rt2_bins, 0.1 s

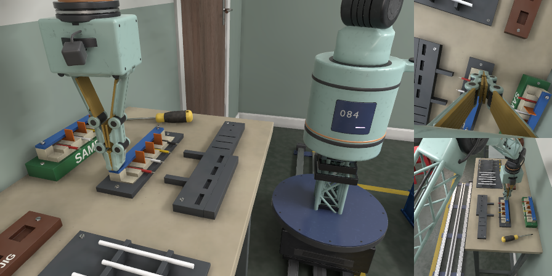R 773 -506 59, 0 -1 -100, 13 -99 1, 0. Base. Camera 1170 -202 336, -85 -27 -46, -29 96 -2

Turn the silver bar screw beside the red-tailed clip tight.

0 128 128 128 128 127 107 255 128 128 128
